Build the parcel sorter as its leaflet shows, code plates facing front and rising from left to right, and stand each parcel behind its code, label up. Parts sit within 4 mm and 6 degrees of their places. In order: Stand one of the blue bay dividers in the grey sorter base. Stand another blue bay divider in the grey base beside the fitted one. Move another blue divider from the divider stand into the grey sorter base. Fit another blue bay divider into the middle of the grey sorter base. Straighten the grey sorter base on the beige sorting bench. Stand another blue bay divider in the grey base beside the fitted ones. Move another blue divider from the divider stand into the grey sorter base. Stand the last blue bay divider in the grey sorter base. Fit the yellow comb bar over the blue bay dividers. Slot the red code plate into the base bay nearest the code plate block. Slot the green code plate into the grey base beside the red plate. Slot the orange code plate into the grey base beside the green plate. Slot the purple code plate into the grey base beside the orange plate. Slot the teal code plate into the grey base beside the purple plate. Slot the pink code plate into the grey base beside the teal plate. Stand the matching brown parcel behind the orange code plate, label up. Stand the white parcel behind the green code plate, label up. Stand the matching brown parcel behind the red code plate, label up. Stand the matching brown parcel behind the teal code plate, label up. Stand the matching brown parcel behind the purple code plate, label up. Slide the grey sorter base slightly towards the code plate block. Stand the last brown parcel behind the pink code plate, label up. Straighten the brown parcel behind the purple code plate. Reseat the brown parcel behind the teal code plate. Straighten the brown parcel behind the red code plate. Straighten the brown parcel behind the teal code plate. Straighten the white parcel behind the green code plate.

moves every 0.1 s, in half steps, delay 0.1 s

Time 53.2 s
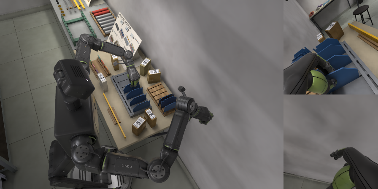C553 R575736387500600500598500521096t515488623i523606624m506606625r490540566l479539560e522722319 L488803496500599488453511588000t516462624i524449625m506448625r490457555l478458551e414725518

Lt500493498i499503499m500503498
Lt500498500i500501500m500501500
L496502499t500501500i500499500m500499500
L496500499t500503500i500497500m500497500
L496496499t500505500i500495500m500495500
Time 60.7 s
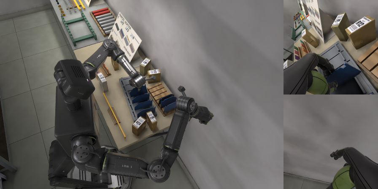C553 R575736387500600500598500521096t515488623i523606624m506606625r490540566l479539560e522722319 L498801487505600498534496406016t515469624i524438625m506438625r490459566l479461560e451730511

hold
hold
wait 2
L501496496
hold
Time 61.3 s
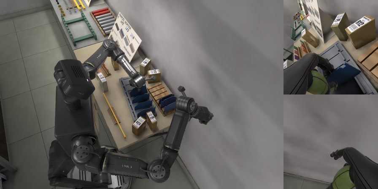C553 R575736387500600500598500521096t515488623i523606624m506606625r490540566l479539560e522722319 L498801487505600497533496406016t515469624i524438625m506438625r490459566l479461560e451730511

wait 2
Lt500495500i500504500m500504500
hold
Li500504500m500504500
Lt500496500i500505500m500505500
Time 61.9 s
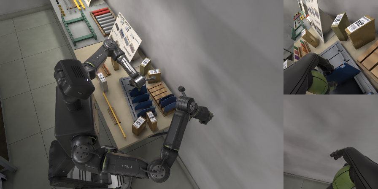C553 R575736387500600500598500521096t515488623i523606624m506606625r490540566l479539560e522722319 L498801487505600497534496406007t515464624i524442625m506442625r490459566l479461560e451730511

Lt500496500
Lt500496500i499505500m500505500
Lt500496500i499505500m500505500
Lt500498499i499501499m500501499
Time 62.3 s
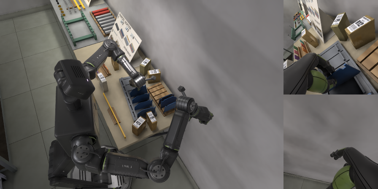C553 R575736387500600500598500521096t515488623i523606624m506606625r490540566l479539560e522722319 L498801487505600497533496406001t515462625i524446626m506446626r490459566l479461560e451730511

Lt501493497i499502498m500502498r500500498l500499498
Lt501490496r500500497l501500497
L500488500m500503498l501499497
L502466499i499504499m499504498r500500497l501499497
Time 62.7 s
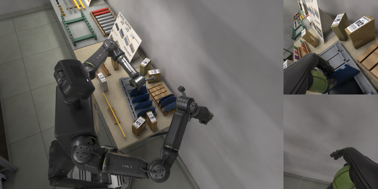C553 R575736387500600500598500521096t515488623i523606624m506606625r490540566l479539560e522722319 L499800487505600497534496406000t515460624i523446625m507446625r490459564l479461557e451730511

L506454498498500509500t500493498r500500497
L509454495497500524500r500500497l500500498e528480489
L509470495496500528500r500500497l500500498e542474481
L505496496498500521500e535484483
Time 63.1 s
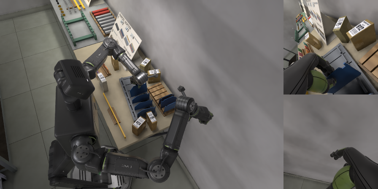C553 R575736387500600500598500521096t515488623i523606624m506606625r490540566l479539560e522722319 L500792487494600495534498406000t515460624i523446625m506446625r490459561l479460555e456725509

L501508498501502510500r500499497l500499498
hold
L498498501500500500500
Li500504499r499499498l500499498
